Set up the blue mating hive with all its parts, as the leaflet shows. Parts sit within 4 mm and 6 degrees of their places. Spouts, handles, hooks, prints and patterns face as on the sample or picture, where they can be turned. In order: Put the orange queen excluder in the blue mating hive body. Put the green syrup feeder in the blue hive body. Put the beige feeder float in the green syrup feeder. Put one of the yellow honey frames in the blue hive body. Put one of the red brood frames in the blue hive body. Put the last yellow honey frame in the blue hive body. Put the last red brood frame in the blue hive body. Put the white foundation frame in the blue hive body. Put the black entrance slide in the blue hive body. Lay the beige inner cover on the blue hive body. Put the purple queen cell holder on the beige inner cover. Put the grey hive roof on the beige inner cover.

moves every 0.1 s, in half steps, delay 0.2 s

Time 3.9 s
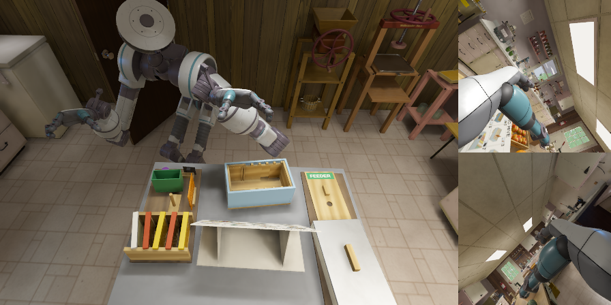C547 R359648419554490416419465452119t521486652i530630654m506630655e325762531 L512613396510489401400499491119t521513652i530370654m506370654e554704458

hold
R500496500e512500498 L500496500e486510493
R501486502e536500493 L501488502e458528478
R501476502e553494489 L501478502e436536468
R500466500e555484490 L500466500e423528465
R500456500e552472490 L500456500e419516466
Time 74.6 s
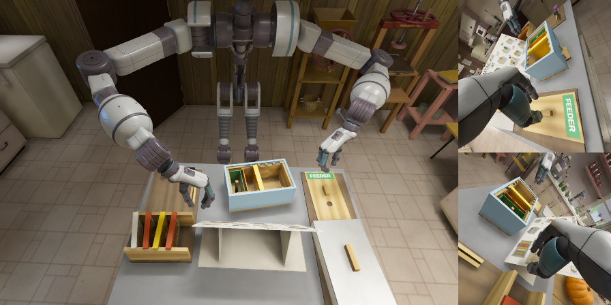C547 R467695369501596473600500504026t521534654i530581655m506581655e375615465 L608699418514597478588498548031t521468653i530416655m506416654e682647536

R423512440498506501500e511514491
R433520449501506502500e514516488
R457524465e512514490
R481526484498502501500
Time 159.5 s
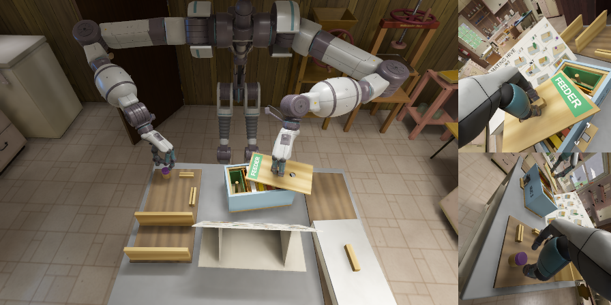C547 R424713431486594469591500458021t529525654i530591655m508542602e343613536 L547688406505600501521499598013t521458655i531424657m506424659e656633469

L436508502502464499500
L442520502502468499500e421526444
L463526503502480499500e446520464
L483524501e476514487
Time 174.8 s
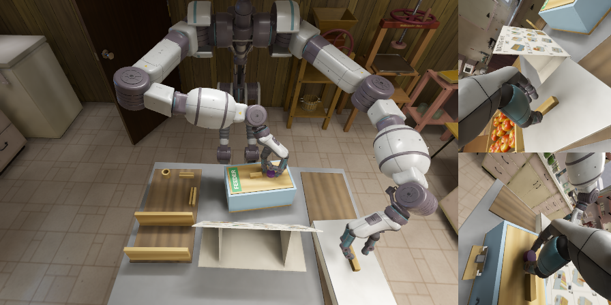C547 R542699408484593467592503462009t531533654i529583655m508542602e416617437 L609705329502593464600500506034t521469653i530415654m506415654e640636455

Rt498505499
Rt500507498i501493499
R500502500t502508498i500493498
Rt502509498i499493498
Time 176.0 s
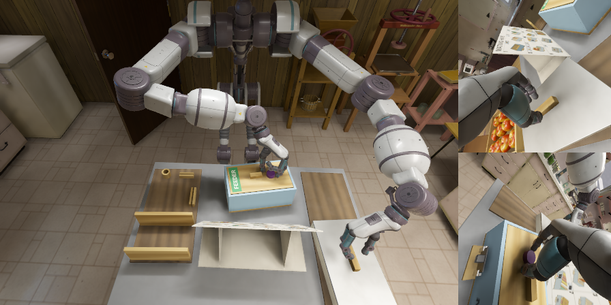C547 R542699408484593467592502462021t535522654i531586655m508542602e416618437 L609705329502593464600500506034t521469653i530415654m506415654e640636455

Rt496502500i499504501
Rt500506500i499504501
Rt502506500i499504501
Rt502504500i500504501
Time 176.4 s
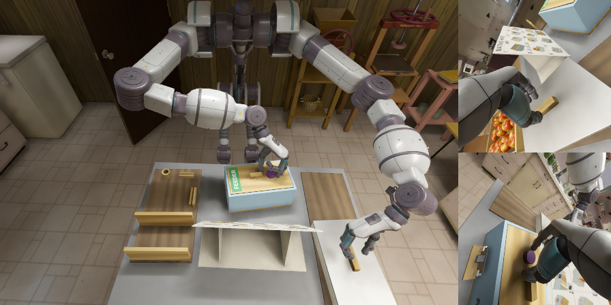C547 R542699408484593467592502462027t529518654i531589655m508542602e416618437 L609705330502593464600500506034t521469653i530415654m506415654e640636455

Ri501503500
Ri502501500
hold
R500492500i502499500
R498478501i502498499
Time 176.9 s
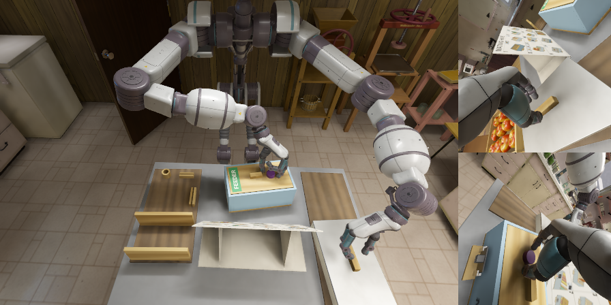C547 R542699408484593466592502462023t531523654i531590656m508542602e416618437 L609705329502593464600500506034t521469653i530415654m506415654e640636455

R493452501t499500500i500498499
R481436503i498500500e478452508
R448446510t498500500i498501500e450454524
R415466517i498501500e418470543
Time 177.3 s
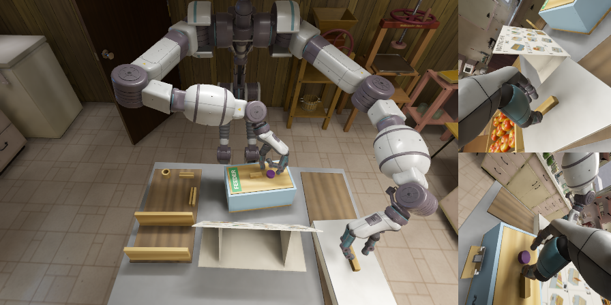C547 R540690408484593466592502462022t531523654i532589655m508542602e413612438 L610705329502593464600500506034t521469653i530415654m506415654e640636455

R393488520e400486558
R389500521e399492567
R391502519e402494573
R392504521e403494580
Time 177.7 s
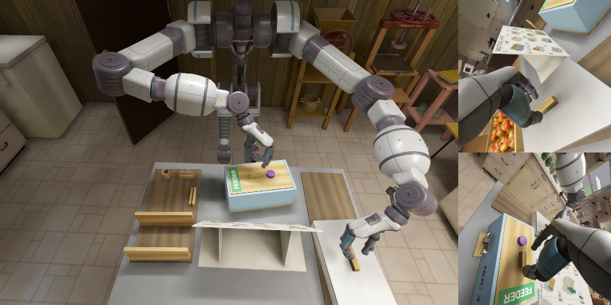C547 R520686412484593466592502462022t530523654i530590655m508542602e393607449 L609705329502593464600500506034t521469653i530415654m506415654e640636455

R392504521e408494586
R391502519e413494592
R391504519e420498597
R389504521e425496603
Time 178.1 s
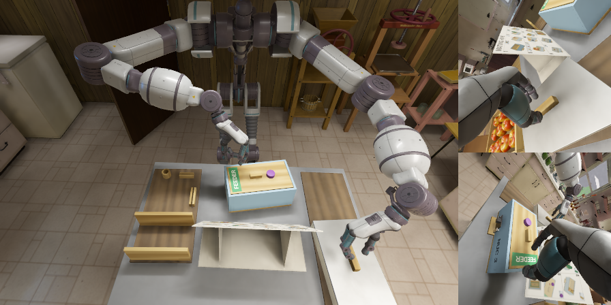C547 R500686415484593466592502462022t530523654i530590655m508542602e378607462 L610705329502593464600500506034t521469653i530415654m506415654e640636455

R391502519e429494608
R391506519e437502611
R391504519e442502614
R391502519
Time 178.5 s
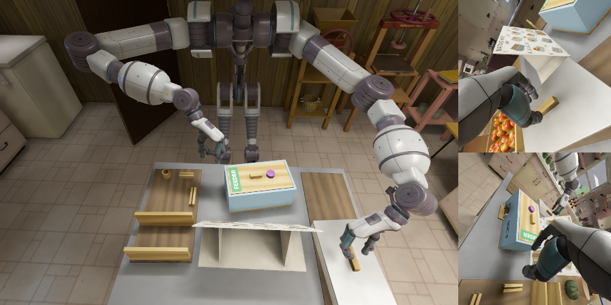C547 R476687420484593466592502462022t530523654i530590655m508542602e360606484 L609706330502593464600500506034t521469653i530415654m506415654e640636455

R399504520
R411498515
R435502510
R460504505
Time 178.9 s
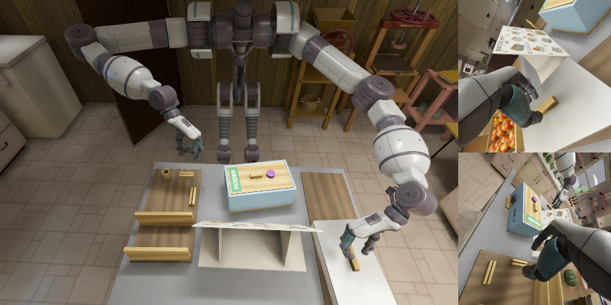C547 R452688424484593466592502462022t530523654i530590655m508542602e347608515 L609705329502593463600500506034t521469653i530415654m506415654e641636455

R483502501
hold
R500500500
hold
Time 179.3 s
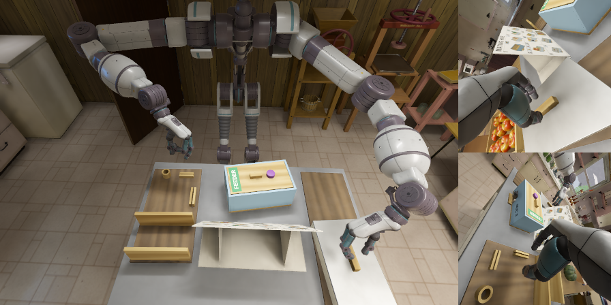C547 R447688425484593467592502462022t530523654i530590655m508542602e346610520 L609705329502593464600500506034t521469653i530415654m506415654e641636455

hold
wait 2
L499508498t500497500i500501500m500502500
L499518498t500498500i500499500m500501500
L499528498501502502500t501493498i500504499m500502499
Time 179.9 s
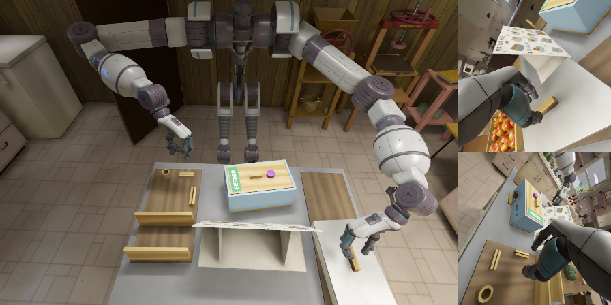C547 R446688425484593467592503462022t530523654i530590655m508542602e346609520 L609705329502593464600500506034t521469653i530415654m506415654e641637455

L500530497t500499500i500501500m500501500e478508490
L500530497i500499500m499500500e481506493
L499526498t500494499i500503500m500502500e488508495
L500530503502500499500t501484496i500509498m500505499e493514498
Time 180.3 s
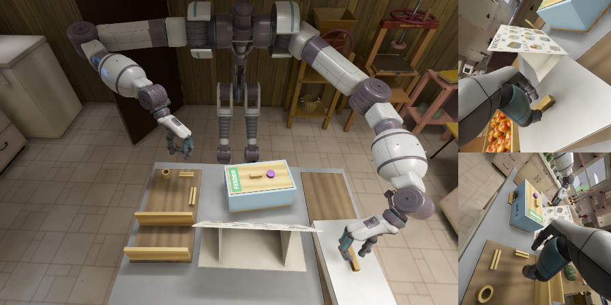C547 R446688425484593467592503462022t530523654i530590655m508542602e346609520 L609711329501593464600501505028t522465653i530417654m506417654e637638453

L500516500t502482495i500511497m501506498
L500506500t500506502i500497501m500499501
Lt500509502i500498501
Lt500510502i500498501
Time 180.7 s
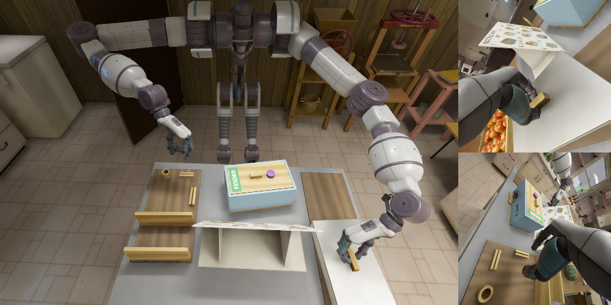C547 R447688425484593467592503462022t530523654i530590655m508542602e346609520 L609715329501593465600501505017t521458651i530421653m506420654e636640453

Lt500504501
Lt500497500i500499501m500502500
Lt500493500i500503501m500506500
Lt500493500i500507501
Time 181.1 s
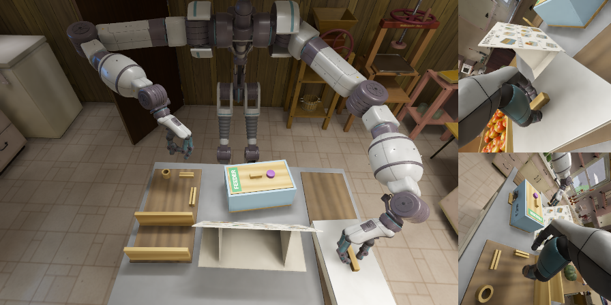C547 R446688425484593467592503462022t530523654i530590655m508542602e346609520 L609715329501593464600501505028t521467654i530419654m506418655e636641453

Lt500494500i500499500m500501500
Lt500499499i500502499m500502499
L502506499t501487496i500509497m500506498
Lt502476491i500518494m500510496
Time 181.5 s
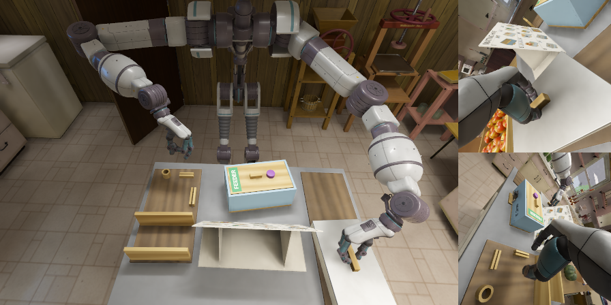C547 R446688425484593467592503462022t530523654i530590655m508542602e346609520 L609715329501593464600501505019t521461654i530422655m506421655e636641453

Lt504467487i500523492m501513495
L502502499
L502496499
L501486502
L501464502t503468487m500511495
L503442503499498498500
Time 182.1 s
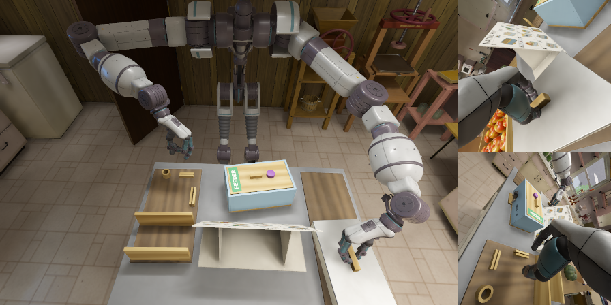C547 R446688425484593467592503462022t530523654i530590655m508542602e346609520 L609715329501594465600501505015t522460653i531424654m506424655e636641453

L506422513500490500500t503469488i498520492
L508414528500484500500e566454541
L514412541500474500500t503470488e583446558
L516418552500466500500e586448571
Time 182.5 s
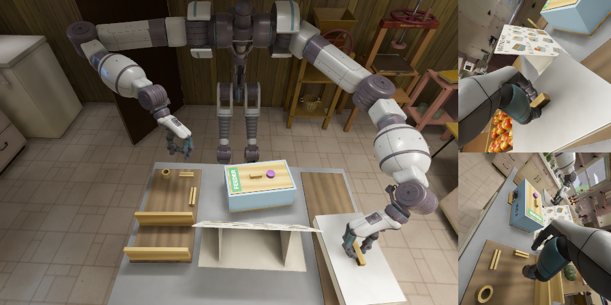C547 R446688424484593467592503462022t530523654i530590655m508542602e346609520 L610702331503594465600500510015t522459653i530424655m506424655e642636456

L508432562501464502500t503471489i500519493m500510496e579452572
L495438559498464501500e566452565
L478454561498462501500e553458560
L464460562500462503500e541460549
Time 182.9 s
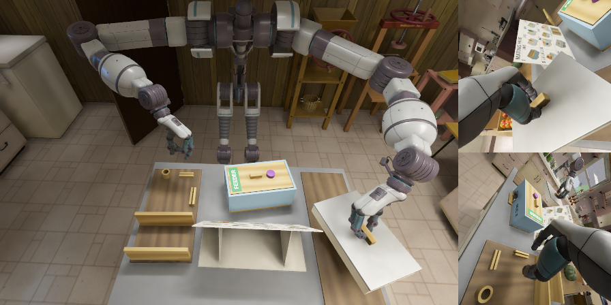C547 R447688425484593467592503462022t530523654i530590655m508542602e346609520 L612685344514593467593499537015t522459653i530424655m505423655e662622473

L448470565501464502500t503472489
L435478563501464502500
L421484562500462503500
L415492561501462502500
